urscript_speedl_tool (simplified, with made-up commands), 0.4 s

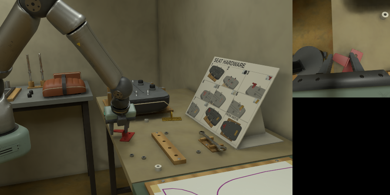R -122 392 1041, -14 86 49, 96 0 27, 45. Base. Camera 418, -1 25 97, 100 4 0

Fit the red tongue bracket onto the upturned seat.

speedl(in_tool([0.060, 0.007, -0.066, -0.01, -0.01, 0.07]), a=5)
rq_move(173)
set_base([0.000, 0.000, 0.000])
